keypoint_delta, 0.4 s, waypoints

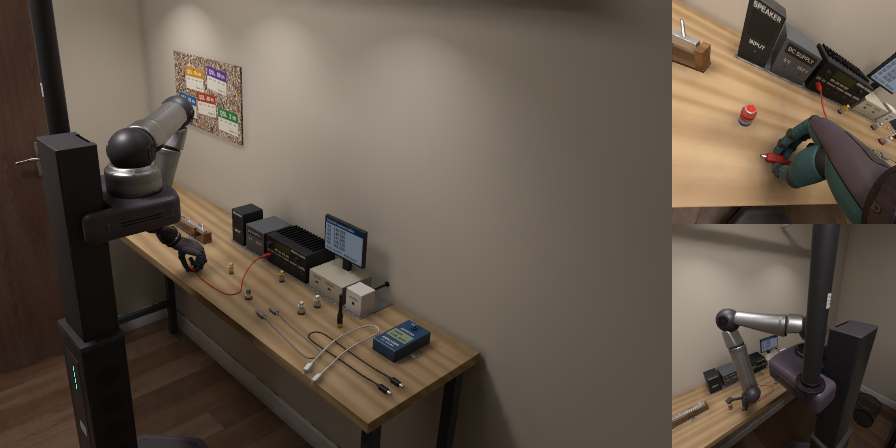R -452 953 1796, -2 99 10, 92 -2 38, 11, tips 15 32 125, 24 57 126, 7 59 125, -10 40 66, -22 39 60. Base. Camera 969, 2 40 92, 100 -4 0

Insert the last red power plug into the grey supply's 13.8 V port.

R500482500509500505490501496t502524490i497488495m499490495r500500495l501501495 B500500500
